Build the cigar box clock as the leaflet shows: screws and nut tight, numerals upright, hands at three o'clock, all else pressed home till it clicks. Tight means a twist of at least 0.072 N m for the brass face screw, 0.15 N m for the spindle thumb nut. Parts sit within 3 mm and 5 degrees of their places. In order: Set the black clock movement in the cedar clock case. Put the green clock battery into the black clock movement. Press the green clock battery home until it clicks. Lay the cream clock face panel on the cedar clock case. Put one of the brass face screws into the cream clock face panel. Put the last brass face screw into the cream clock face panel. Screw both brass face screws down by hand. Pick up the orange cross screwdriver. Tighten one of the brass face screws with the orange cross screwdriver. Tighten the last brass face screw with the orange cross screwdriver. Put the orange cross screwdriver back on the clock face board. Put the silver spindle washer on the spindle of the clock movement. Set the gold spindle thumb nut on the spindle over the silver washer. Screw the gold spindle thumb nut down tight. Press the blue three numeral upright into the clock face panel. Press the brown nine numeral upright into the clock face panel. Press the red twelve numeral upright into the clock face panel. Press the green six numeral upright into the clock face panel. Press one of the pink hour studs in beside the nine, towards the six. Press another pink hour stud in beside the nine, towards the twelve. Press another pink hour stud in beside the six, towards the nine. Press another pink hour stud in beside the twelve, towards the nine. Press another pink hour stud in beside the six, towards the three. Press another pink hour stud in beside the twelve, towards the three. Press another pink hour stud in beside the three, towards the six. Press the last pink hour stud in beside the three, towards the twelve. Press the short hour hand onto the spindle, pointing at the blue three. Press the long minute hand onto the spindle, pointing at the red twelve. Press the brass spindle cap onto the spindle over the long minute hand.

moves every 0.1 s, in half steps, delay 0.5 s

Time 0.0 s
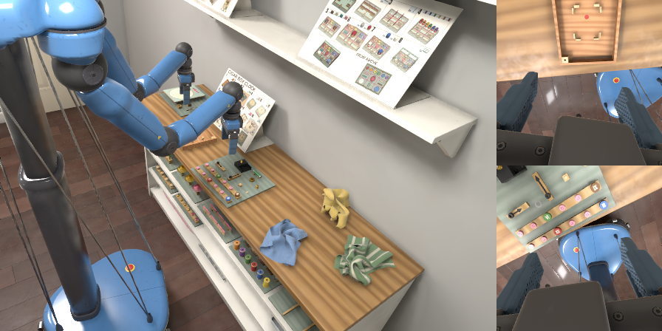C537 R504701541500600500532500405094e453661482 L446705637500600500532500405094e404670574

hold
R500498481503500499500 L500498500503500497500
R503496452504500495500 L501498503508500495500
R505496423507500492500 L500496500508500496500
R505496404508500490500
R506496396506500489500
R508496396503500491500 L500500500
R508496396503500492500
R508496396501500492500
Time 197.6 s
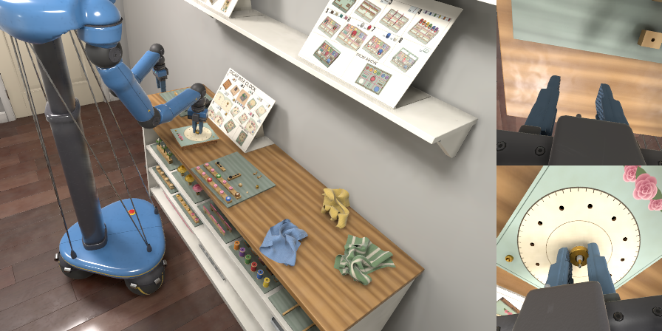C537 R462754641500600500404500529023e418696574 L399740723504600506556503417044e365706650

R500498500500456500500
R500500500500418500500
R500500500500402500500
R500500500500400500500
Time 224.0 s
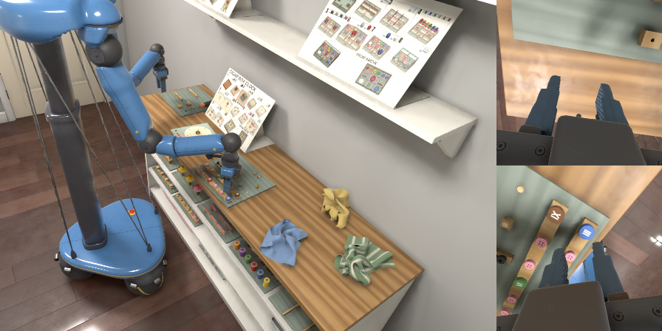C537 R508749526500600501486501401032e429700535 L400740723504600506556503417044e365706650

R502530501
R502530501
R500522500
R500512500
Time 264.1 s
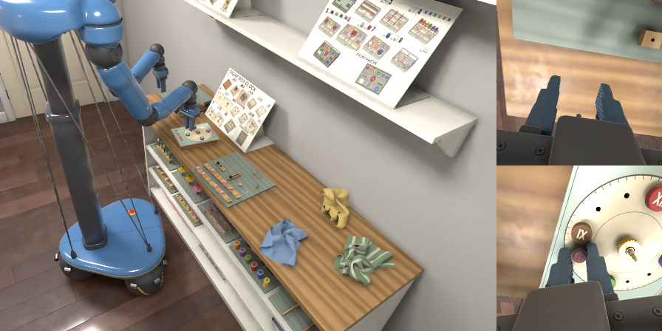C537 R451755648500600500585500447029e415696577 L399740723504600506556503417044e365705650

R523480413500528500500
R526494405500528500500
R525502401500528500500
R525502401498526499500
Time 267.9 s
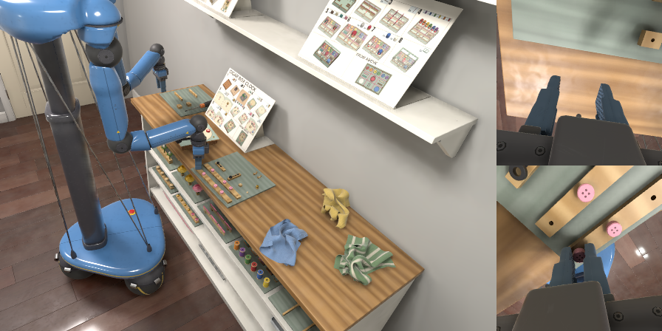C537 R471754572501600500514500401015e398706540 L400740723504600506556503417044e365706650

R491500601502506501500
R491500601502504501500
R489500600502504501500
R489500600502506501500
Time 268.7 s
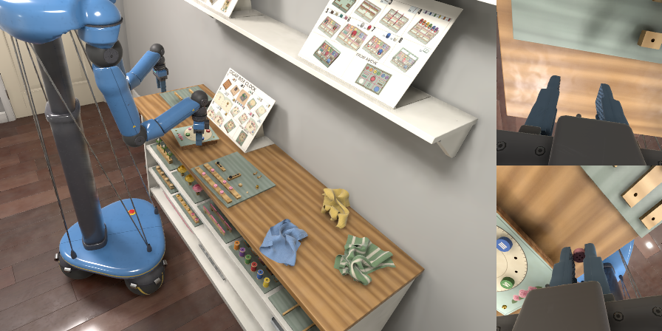C537 R467743609500600499506499400015e411704553 L400740723504600506556503417044e365706650

R489498600501506498500
R490504598503504499500
R491514595502506501500
R493528572
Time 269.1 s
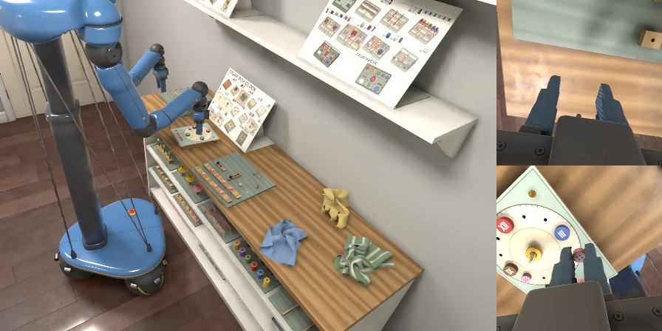C537 R465743628500600500503500400015e417699567 L400740723504600506556503417044e365706650

R498546535502502501500
R502544507
R501522496
hold
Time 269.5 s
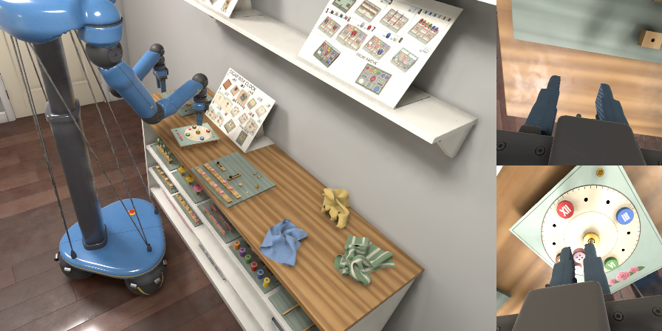C537 R463744650500600499498499400015e422691582 L400740723504600506556503417044e365706650

hold
hold
R502510501500502500500
R502518501
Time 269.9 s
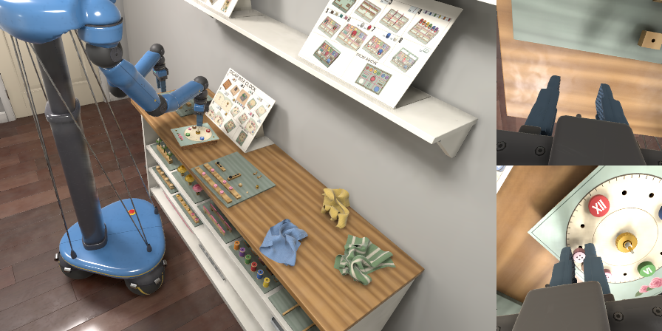C537 R463752655500600500497500400015e423689586 L400740723504600506556503417044e365706650

R500518500
R500514500
R500510500
hold
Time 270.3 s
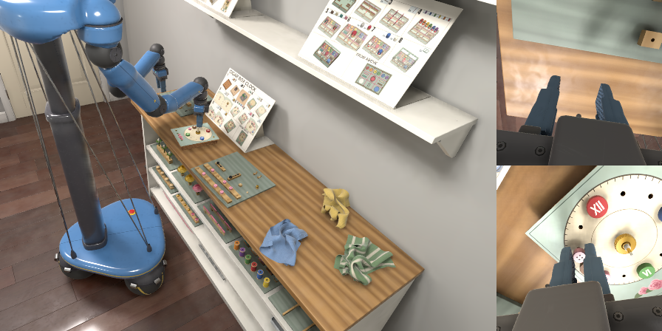C537 R463753655500600500497500400015e423689586 L400740723504600506556503417044e365706650

R500502500
R501494498
hold
R500494500
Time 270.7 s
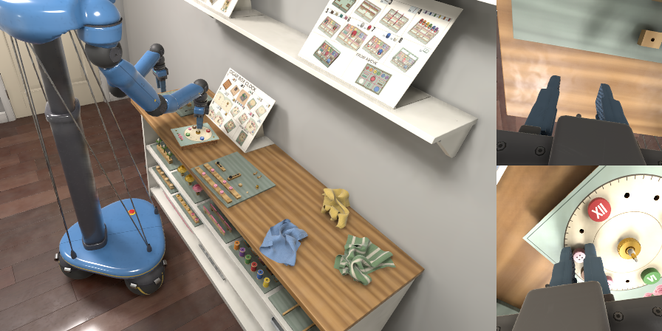C537 R463755655500600500496500400015e423688586 L399740723504600506556503417044e365705650

hold
hold
hold
hold
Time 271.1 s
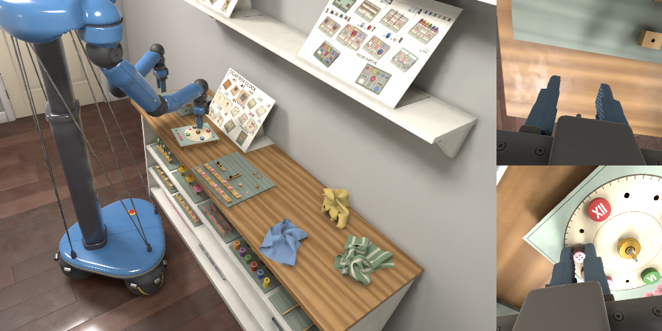C537 R463755655500600500496500400015e423689586 L400740723504600506556503417044e365706650

R500502500
R498506499500500500515
R498504499500500500507
hold
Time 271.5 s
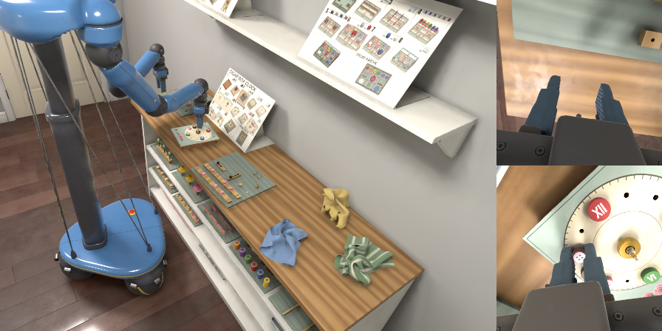C537 R463754655500600500496500400015e423689586 L400740723504600506556503417044e365706650

hold
hold
hold
hold
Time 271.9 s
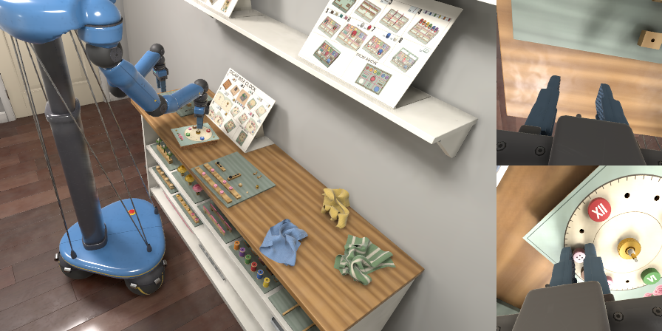C537 R463755655500600500496500400026e423689586 L400740723504600506556503417044e365705650

hold
R501472498500508500500
R502450494500516500504
R506452477500524500500
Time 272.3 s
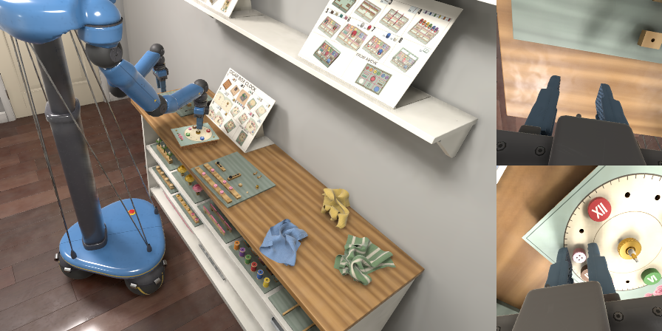C537 R463755655500600500496500400022e423689586 L400740723504600506556503417044e365706650

R513464452498530499500
R521480431500534500500
R524494417500536500500
R526500411500536500500
R526500411500536500500
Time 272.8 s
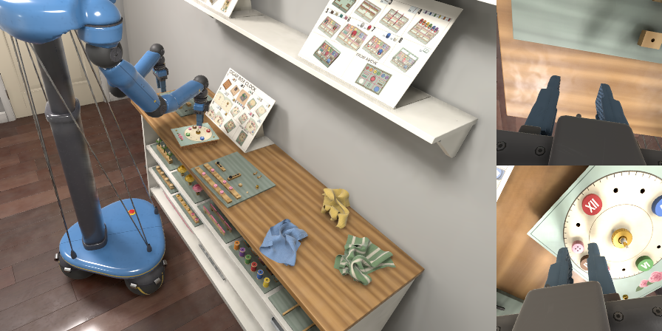C537 R463747653500600500485500401022e423690584 L400740723504600506556503417044e365705650

R525500413498536499500
R525502413498534499500
R525502413497534501500
R526500411499536502500
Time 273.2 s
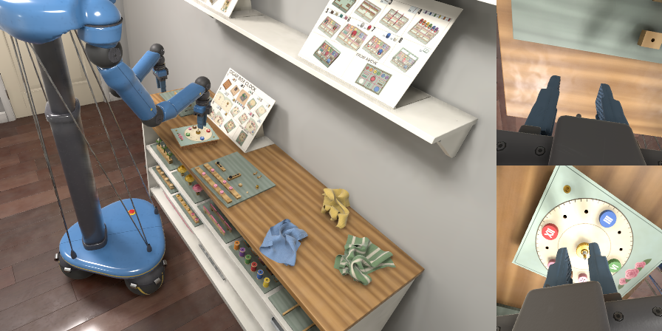C537 R469745633500600501456501410026e421696572 L400740723504600506556503417044e365706650

R526500411500536500500
R526500411498534499500
R525500413498534499500
R525500413498536499500
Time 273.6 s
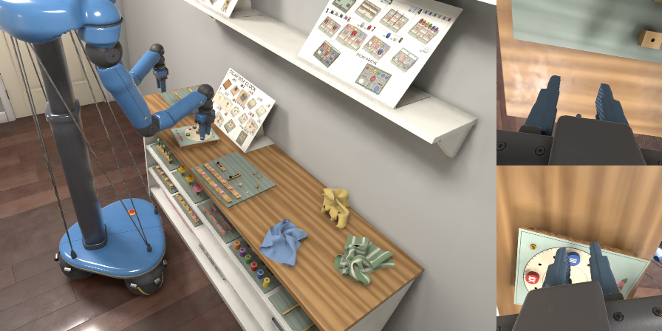C537 R475745614500600500433500425026e418701561 L400740723504600506556503417044e365706650

R525500413498536499500
R525500413500534500500
R523506419500534500500
R520514428498534499500
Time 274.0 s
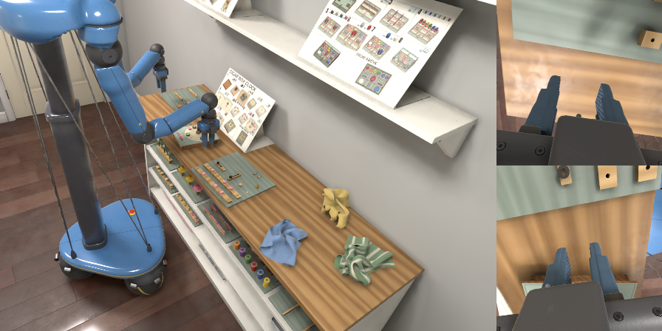C537 R480745596500600500418500443026e416703552 L400740723504600506556503417044e365705650

R514526450498530499500
R507536475498524499500
R503526491498514499500
R501508498
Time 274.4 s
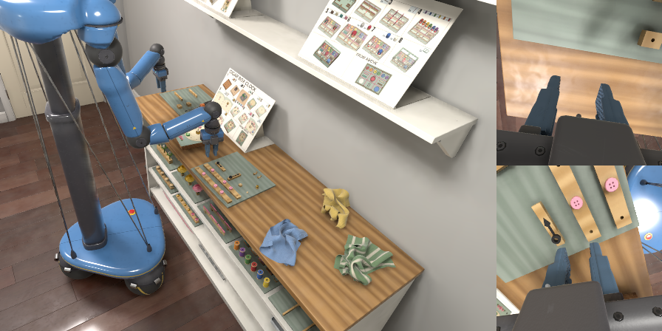C537 R486745577500600501405500468026e414704547 L400740723504600506556503417044e365706650

hold
hold
R500516500
R500530500502500501500
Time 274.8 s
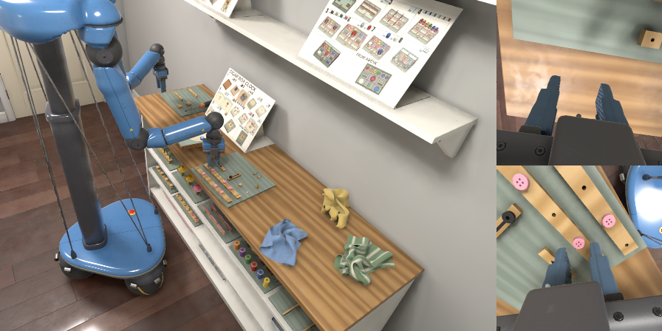C537 R488751570500600500401500486026e413704545 L400740723504600506556503417044e365706650

R500530500
R500522500
R500512500
hold
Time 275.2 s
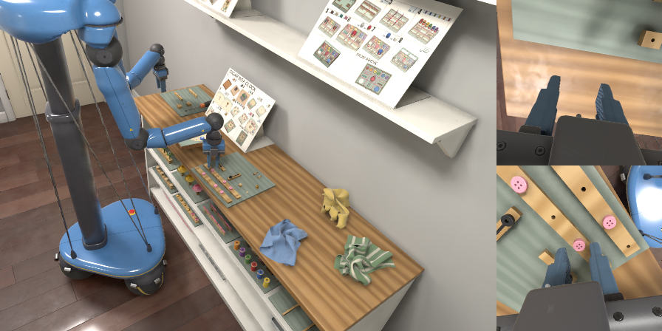C537 R488753570500600500401500485026e413704545 L400740723504600506556503417044e365705650

hold
R500498500500500500474
hold
hold
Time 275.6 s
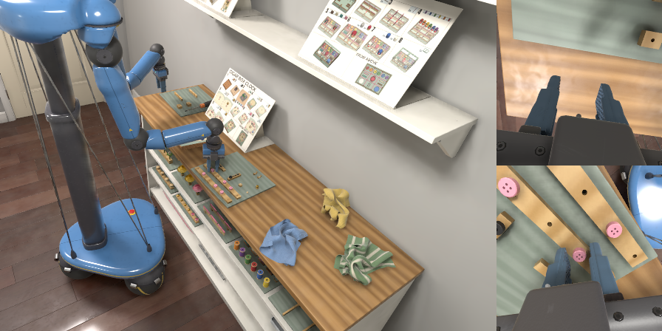C537 R488758570500600500401500485026e412705545 L400740723504600506556503417044e365706650

hold
hold
hold
R500496500
R500476500
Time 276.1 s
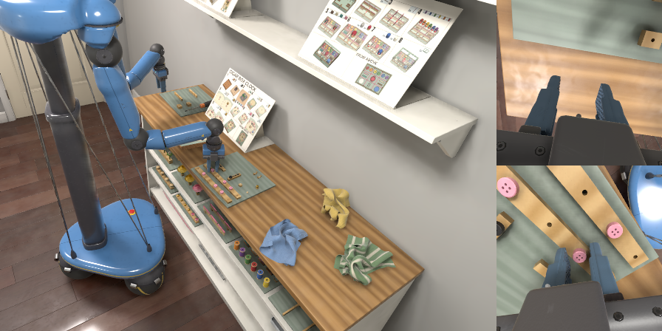C537 R488758570500600500401500485016e412705545 L400740723504600506556503417044e365706650

R496456505
R481458534500504500500
R464470564500506500500
R454484579500506500500
R452496587500508500500
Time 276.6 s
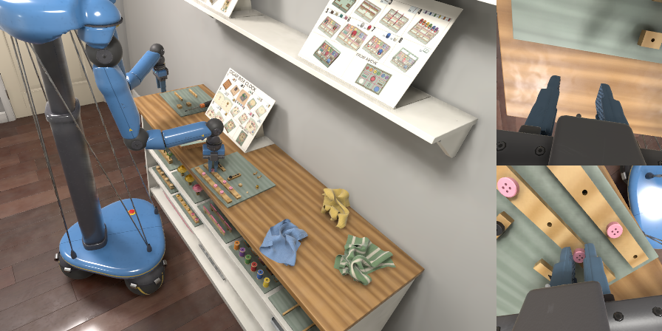C537 R488757570500600500401500485015e412704545 L400740723504600506556503417044e365706650

R453500589
R453500589502506501500
R453500587502508501500
R452502587501506503500
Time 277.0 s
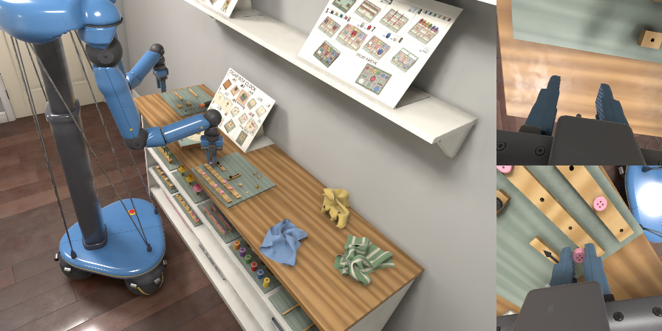C537 R481749582501600500401501489015e411705547 L400740723504600506556503417044e365706650

R451502589501506503500
R453500589502506501500
R453500589500506500500
R451500589500506500500
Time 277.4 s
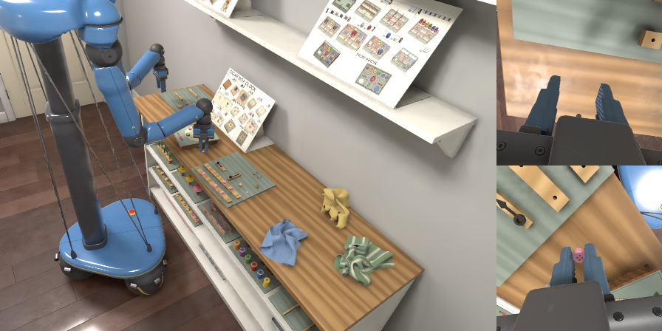C537 R471749602501600500400501495015e410704551 L400740723504600506556503417044e365706650

R451500589502506501500
R455502584502506501500
R464510564502504501500
R476518542502504501500
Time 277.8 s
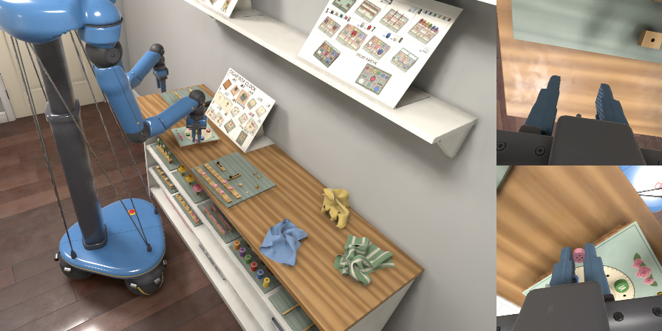C537 R460749621500600499400500499015e412703559 L400740723504600506556503417044e365706650

R490514522
hold
R501500498
hold
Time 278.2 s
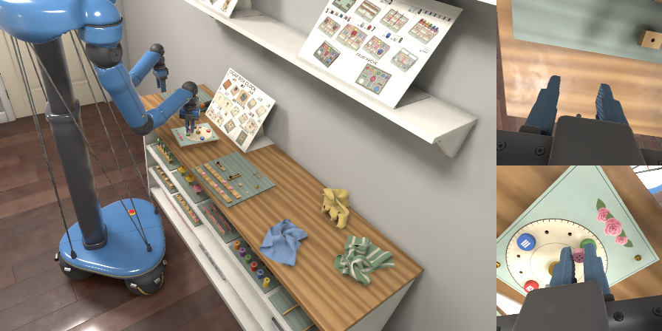C537 R450750639500600499400500503015e412700569 L400740723504600506556503417044e365706650

hold
hold
R500508500
R500516500
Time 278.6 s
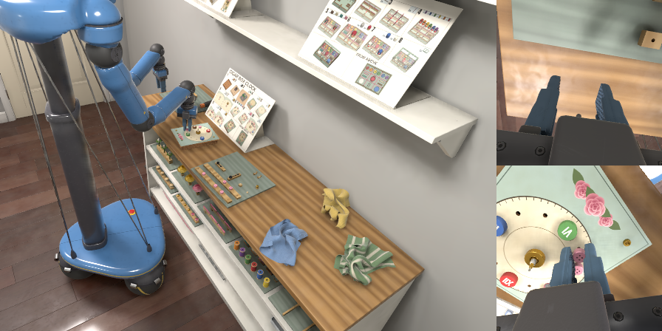C537 R448752642500600500400500504015e412699570 L400740723504600506556503417044e365706650

R500516500
R500514500
R500510500
R500508500
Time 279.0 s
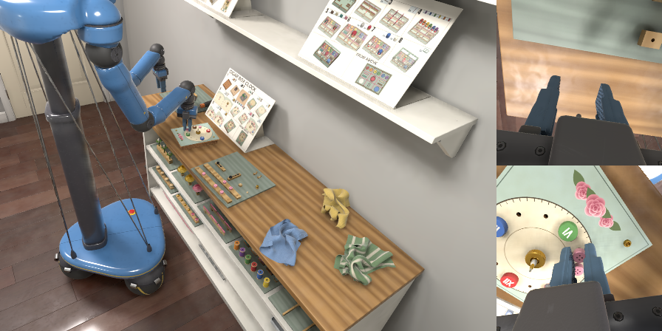C537 R448754642500600500400500504015e412699570 L400740723504600506556503417044e365705650

R500500500
R500494500
R500492500
hold
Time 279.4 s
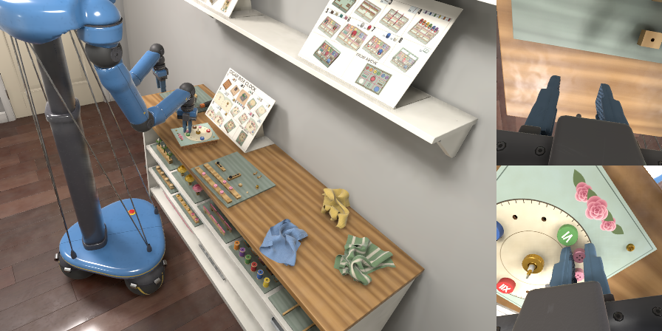C537 R449755642500600500400500504015e412699570 L399740723504600506556503417044e365705650

hold
hold
hold
R500502500
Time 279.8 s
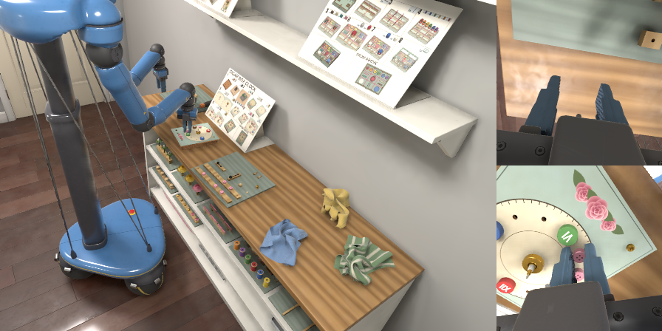C537 R449755642500600500400500504015e412699570 L400740723504600506556503417044e365706650

R500504500500500500514
R500502500498500499507
R500500500
hold
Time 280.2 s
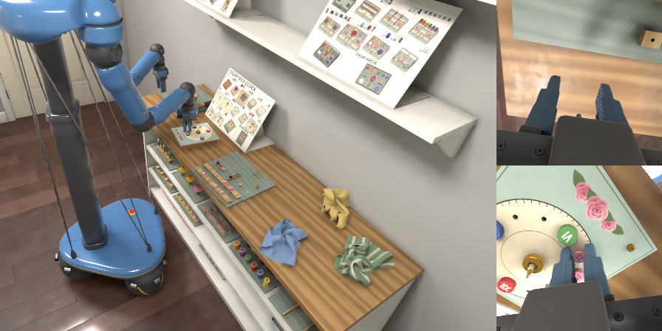C537 R448754642500600500400500504015e412699570 L400740723504600506556503417044e365706650

R501498498
R503484491500494500500
R507470479500486500505
R516478455500476500500
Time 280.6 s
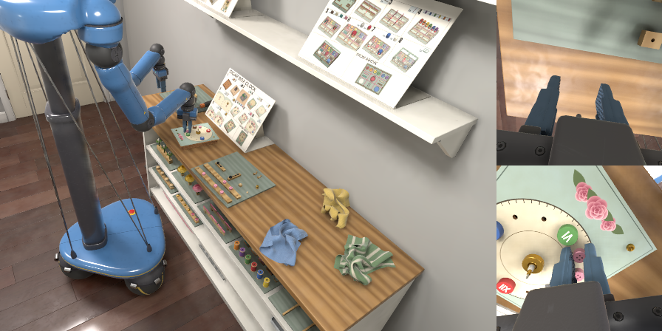C537 R449755642500600499400500504027e412699571 L400740723504600506556503417044e365705650

R523492432500468500500
R529498421500466500500
R531500420500466500500
R529500419500466500500
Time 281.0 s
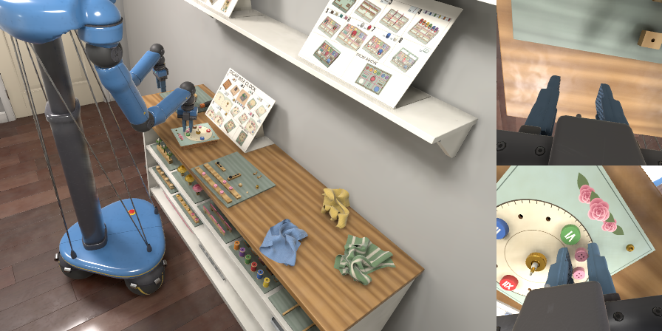C537 R450751640500600500400500499022e412699569 L400740723504600506556503417044e365705650

R529500419500464500500
R529500421498464499500
R530500422498466499500
R531500420498466499500
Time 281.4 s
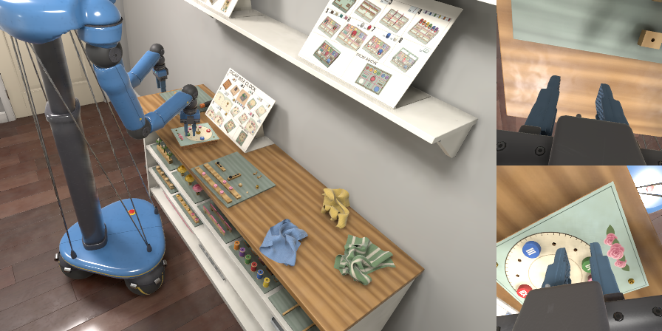C537 R456750623500600500403500474027e410703559 L400740723504600506556503417044e365706650

R529500419498466499500
R529500421500466500500
R529500421500466500500
R531500420498464499500
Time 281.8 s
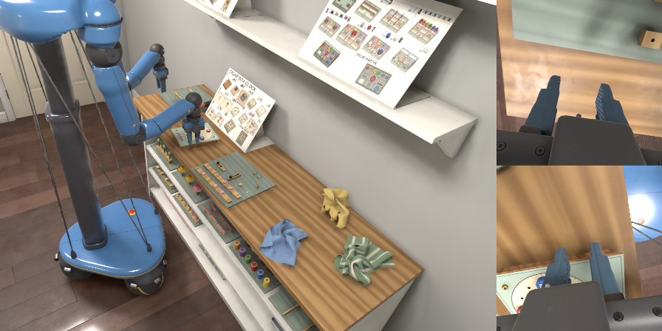C537 R462750606500600500414500449027e407705550 L400740723504600506556503417044e365706650

R531500420498464499500
R531500420498466499500
R528502423498466499500
R525504432498470499500
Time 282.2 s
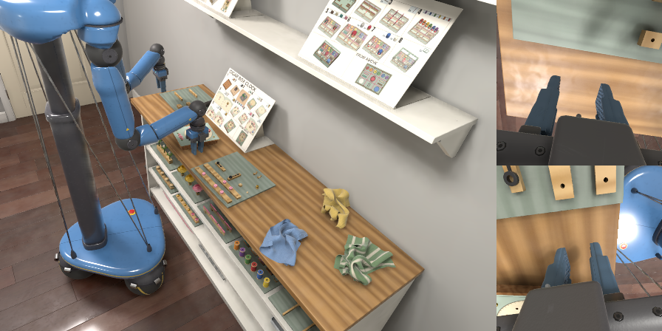C537 R470750585500600501433500426027e403706544 L400740723504600506556503417044e365706650

R521506448498474499500
R513504471
R503500491500496500500
hold
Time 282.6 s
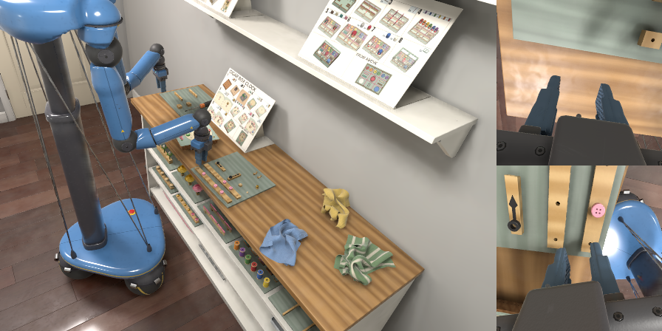C537 R475751570500600500452500412027e402706542 L400740723504600506556503417044e365706650

hold
R500516500499500497500
R500530500499498497500
R499530502
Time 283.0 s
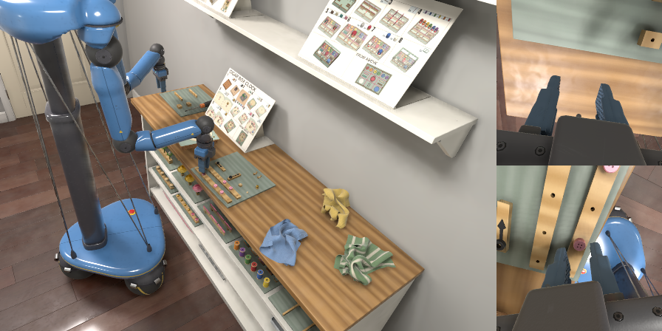C537 R478751563500600500463500407027e403706541 L400740723504600506556503417044e365706650

R500522500
R500512500
R500504500
hold
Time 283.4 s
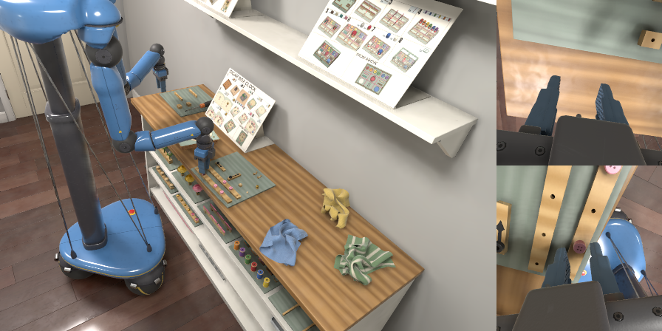C537 R478755563501600500464500407027e402706541 L400740723504600506556503417044e365706650

R500500500500500500473
hold
R500498500
hold
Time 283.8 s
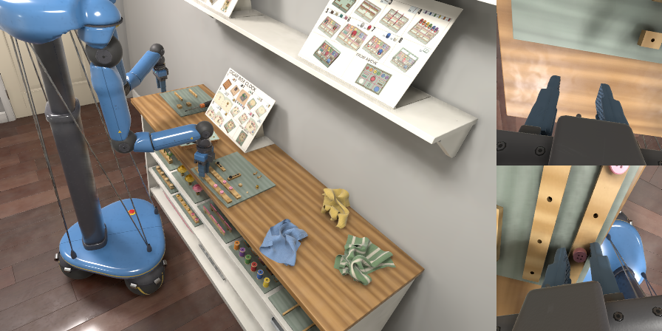C537 R478758563501600500464500407027e401706541 L400740723504600506556503417044e365706650

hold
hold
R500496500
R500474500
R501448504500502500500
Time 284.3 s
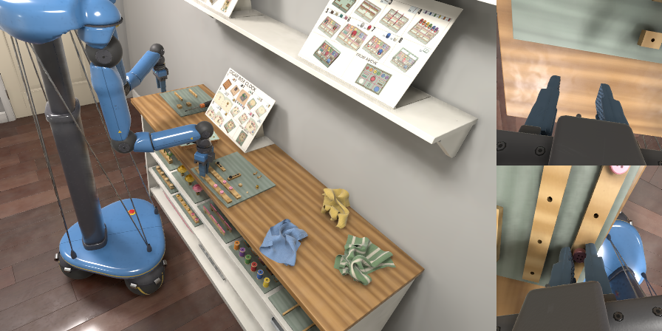C537 R478758563501600500464500407015e401706541 L400740723504600506556503417044e365706650

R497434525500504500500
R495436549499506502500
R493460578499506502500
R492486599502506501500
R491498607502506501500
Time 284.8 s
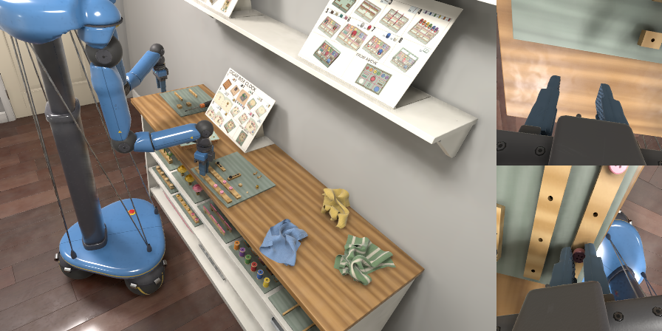C537 R478754563501600500464500407015e402706541 L400740723504600506556503417044e365705650

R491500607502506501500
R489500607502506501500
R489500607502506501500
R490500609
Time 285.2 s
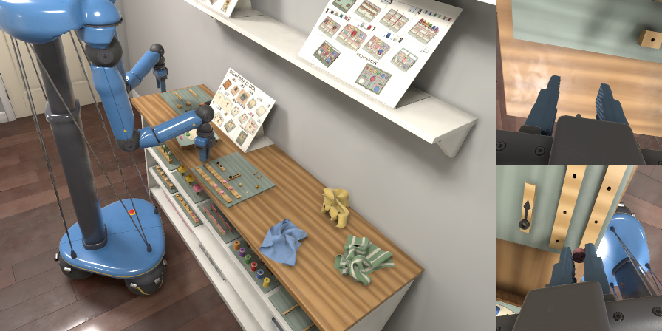C537 R477743576501600499460499409015e408705545 L399740723504600506556503417044e365706650

R490500609502504501500
R491500607503506499500
R491500607503506499500
R491500607502506501500
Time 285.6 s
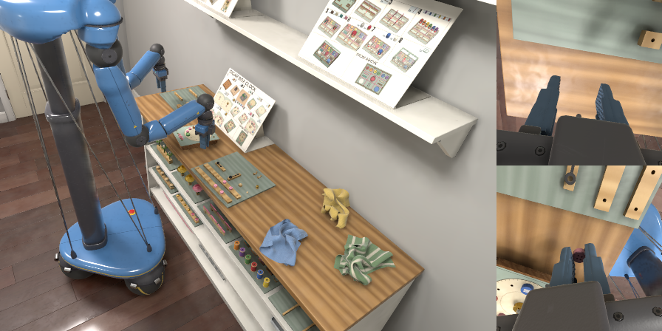C537 R475743603500600499455499411015e414703554 L400740723504600506556503417044e365706650

R491500607500506500500
R491506607500506500500
R492516599502506501500
R495536560
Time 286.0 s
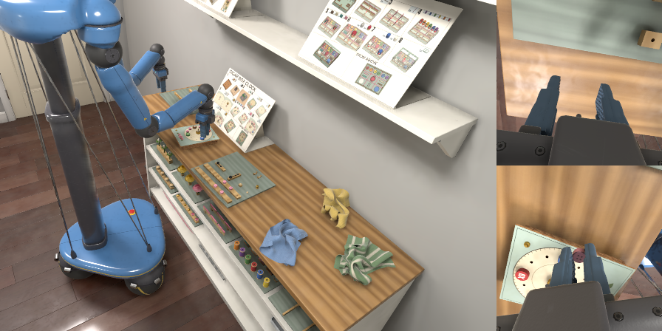C537 R473743624500600500452500412015e421698567 L400740723504600506556503417044e365706650

R499552521503502499500
R501538503
R501512498
hold
